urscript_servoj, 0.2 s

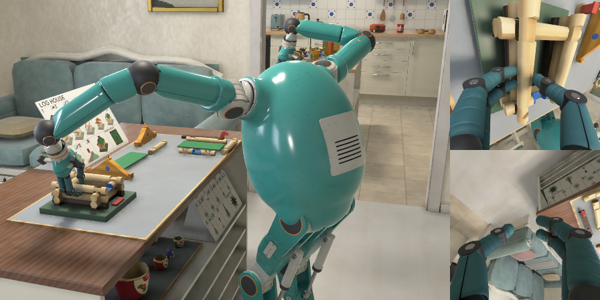R joints 117 111 -75 123 101 -92 -51, 405 -399 285, 27 -12 -95, 1 99 -12, 32, tips 0 -25 145, 12 24 147, -12 24 147. L joints 64 117 -101 67 -8 72 -125, 279 665 94, 28 -44 -86, 45 -73 52, 21, tips 0 19 145, 12 -19 146, -12 -19 147. Torso joints 435. Base. Camera -1111 1311 669, 71 -64 -30, -67 -74 -1
servoj([2.0426, 1.9423, -1.3099, 2.1553, 1.7559, -1.5993, -0.8932]) # right
rq_move(190) # right
set_thumb([0.000, -0.025, 0.145]) # right
set_index([0.012, 0.024, 0.147]) # right
set_middle([-0.012, 0.024, 0.147]) # right
servoj([1.1099, 2.0399, -1.7652, 1.1663, -0.1404, 1.2550, -2.1778]) # left
rq_move(213) # left
set_thumb([0.000, 0.019, 0.145]) # left
set_index([0.012, -0.019, 0.146]) # left
set_middle([-0.012, -0.019, 0.147]) # left
set_torso([0.435])
set_base([0.000, 0.000, 0.0000])

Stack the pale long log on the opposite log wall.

rq_move(201) # left
set_thumb([0.000, 0.021, 0.146]) # left
set_index([0.012, -0.023, 0.147]) # left
set_middle([-0.012, -0.023, 0.147]) # left
